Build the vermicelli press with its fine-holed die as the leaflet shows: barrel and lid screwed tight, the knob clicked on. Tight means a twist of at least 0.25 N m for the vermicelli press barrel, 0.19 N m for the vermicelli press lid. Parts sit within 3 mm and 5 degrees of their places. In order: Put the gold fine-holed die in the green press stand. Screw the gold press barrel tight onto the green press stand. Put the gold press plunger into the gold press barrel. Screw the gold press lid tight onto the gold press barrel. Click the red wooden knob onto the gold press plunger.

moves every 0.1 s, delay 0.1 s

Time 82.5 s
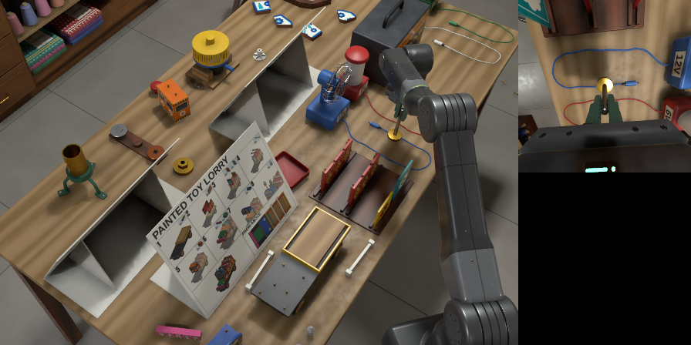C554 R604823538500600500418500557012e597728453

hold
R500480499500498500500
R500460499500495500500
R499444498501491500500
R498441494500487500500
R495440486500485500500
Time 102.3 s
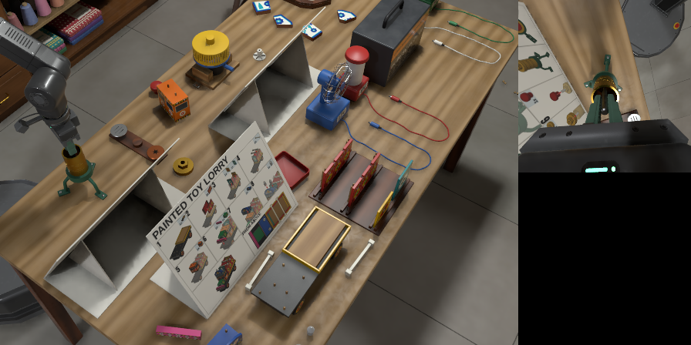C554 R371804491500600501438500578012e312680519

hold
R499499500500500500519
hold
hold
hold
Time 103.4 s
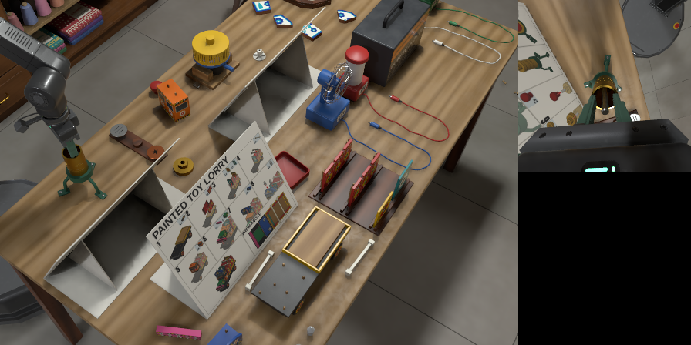C554 R371803491500600501438499578031e312680519

R512458508500502500500
R527471515500504500540
R542491521500505500540
R550509525500506500540
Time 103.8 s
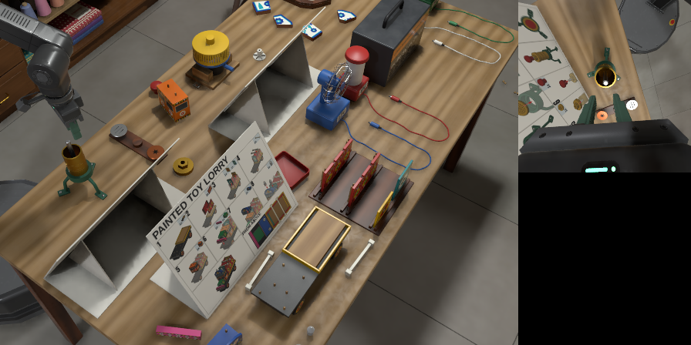C554 R379788495501600501441500581031e306677522

R553519527500506500540
R554520528500505500531
R553520528500505500500
R553520527500505499500
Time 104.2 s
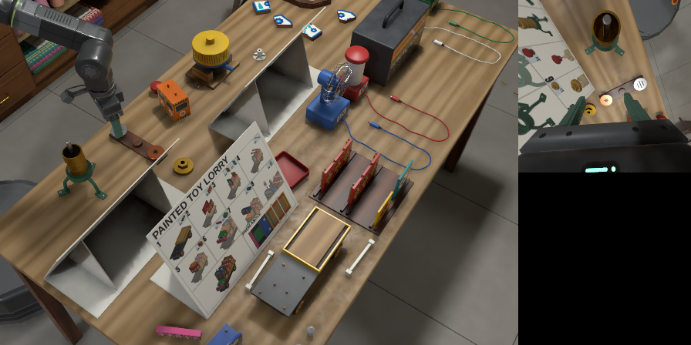C554 R402796506499600500447499585071e324686526

R551521524500505499500
R549522519500505499500
R544524511
R538526503
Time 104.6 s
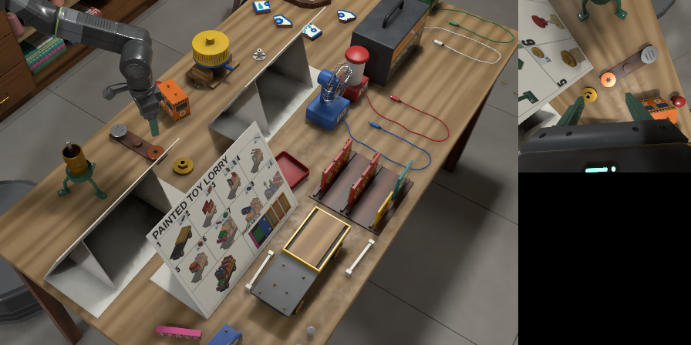C554 R421804515499600500453500588076e341701530

R531528493
R526530485
R520531482
R515531484
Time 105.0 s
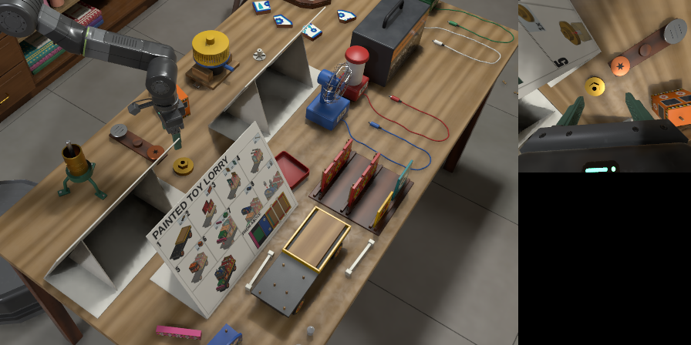C554 R436816513499600500454500589076e354717529

R509529489
R505525494
R501514498
hold
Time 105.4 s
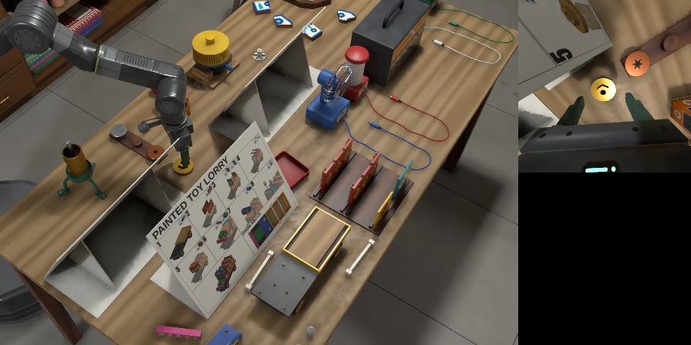C554 R441830508500600500454500589076e360728526

R499499500
R499499500
hold
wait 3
R501515500500501500500
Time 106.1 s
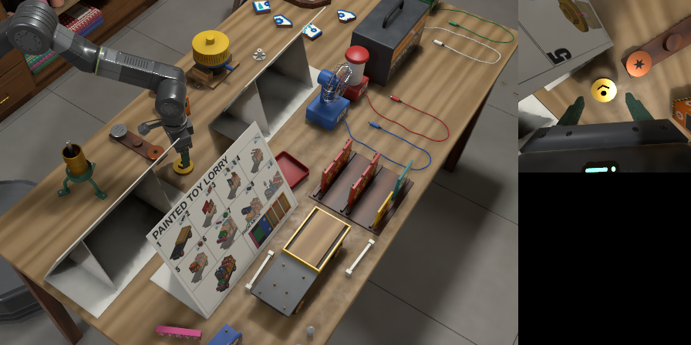C554 R441830507500600500454500589076e360728526

R502530499500502500500
R501535499
R500527500
R499515501
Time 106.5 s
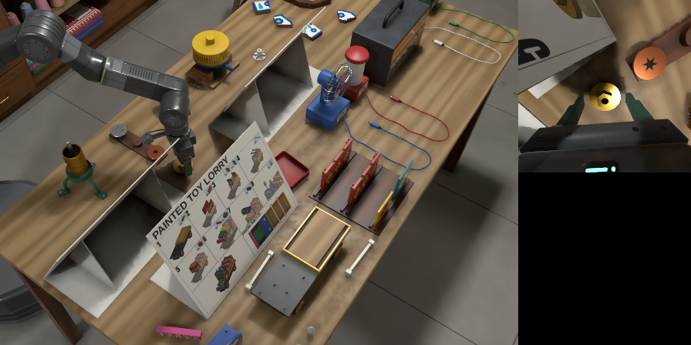C554 R442840507500600500455500589076e363735526

R499505501
R499499500
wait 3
R499499500500500500478
hold
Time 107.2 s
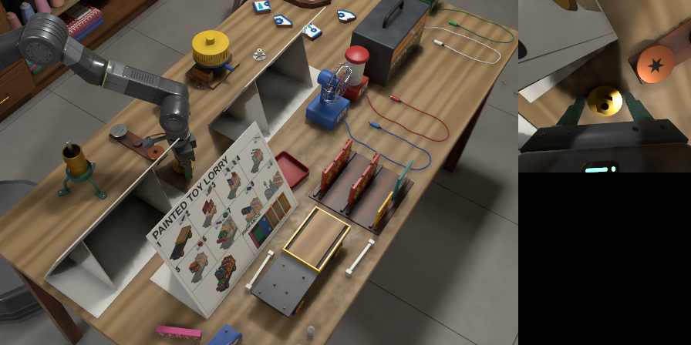C554 R442844507500600500455500589076e364737526

hold
hold
hold
hold
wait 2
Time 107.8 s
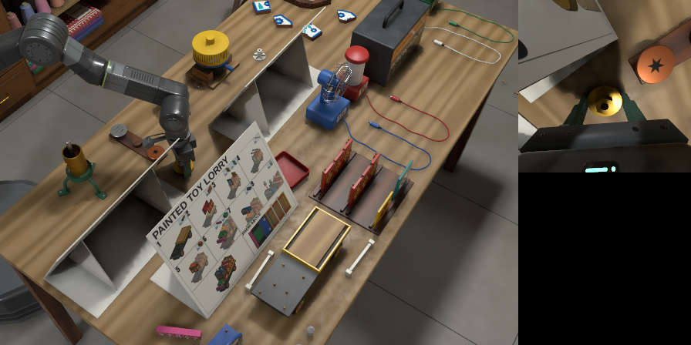C554 R442844507500600500455500589061e364737526

R499478501
R498457502
R490442509500495499500
R481442517500490500500
R474442521500485500500
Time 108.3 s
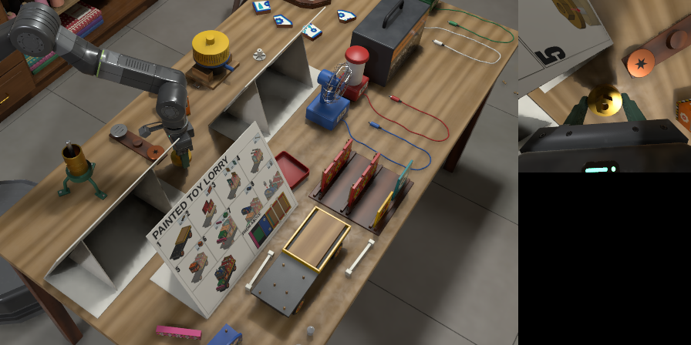C554 R440830508500600500453500588061e360727527

R468446518500480500500
R459452508500474501500
R452457497500469501500
R447465486500461501500
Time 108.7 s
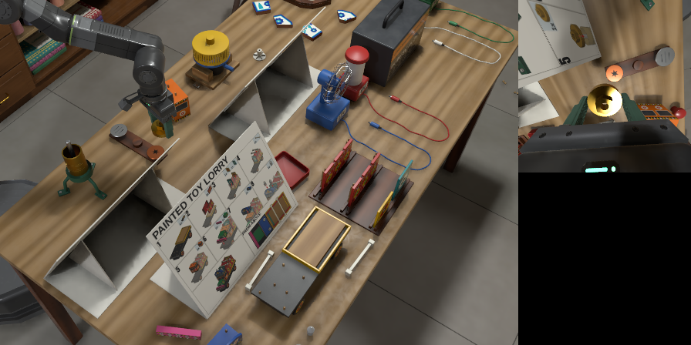C554 R427807515501600500430500571061e345706530

R445470478500453500500
R444474473500449501500
R444475472500448501500
R444477472500448500500
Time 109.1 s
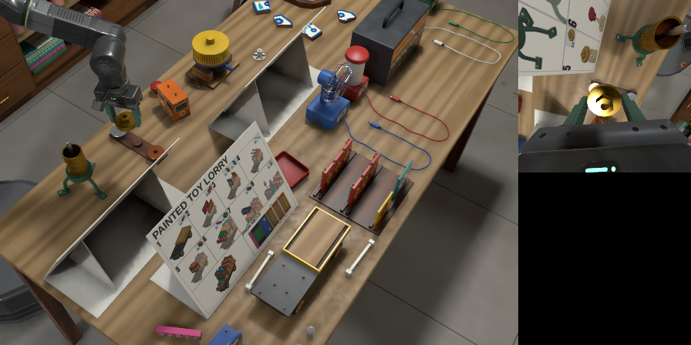C554 R404794508500600501401500514061e327688527

R444479472500448500500
R444487472499448500500
R447498474499450501500
R463513483499459501500
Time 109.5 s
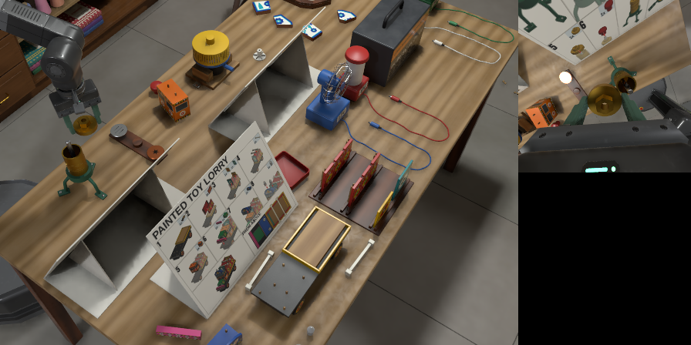C554 R381786496500600501418501442061e308678523

R482522492500470500500
R495517497500484500500
hold
hold
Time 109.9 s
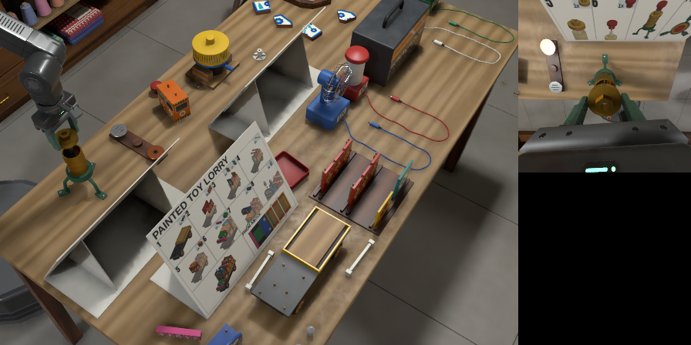C554 R371793491500600500451500413061e305677521

R499499501500500500500
hold
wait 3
R499500500
R499502500
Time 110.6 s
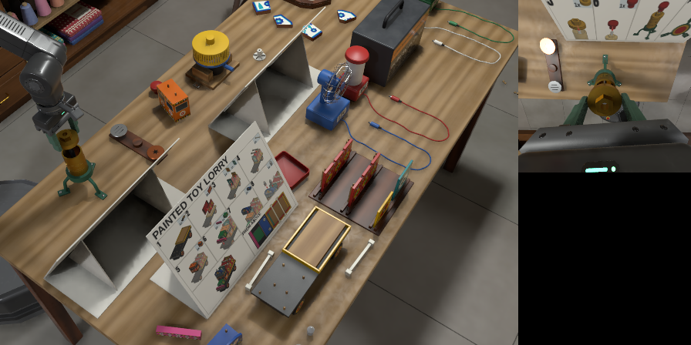C554 R371793491500600500453500412061e305677521

R498504501
R498504501
R499504501
R499504500
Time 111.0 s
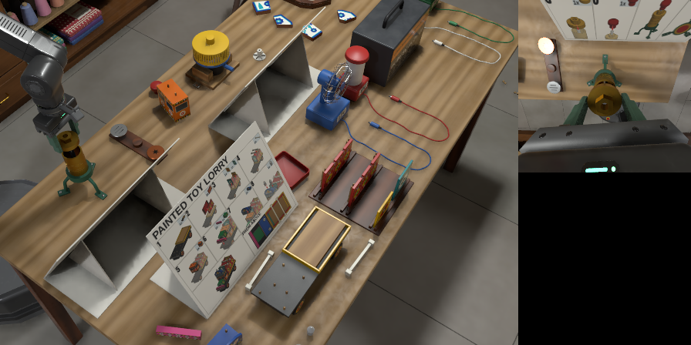C554 R371795491500600500453500412061e306677521

R499505500
R499505500
R499504501
R499504501
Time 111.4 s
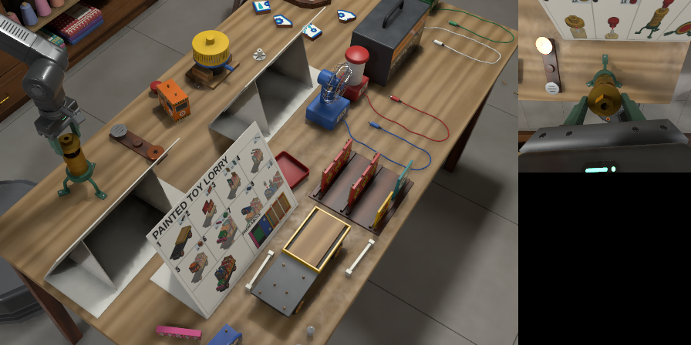C554 R371798491499600500453500412061e308678520

R499504501
R499504500
R499504500
R499504500
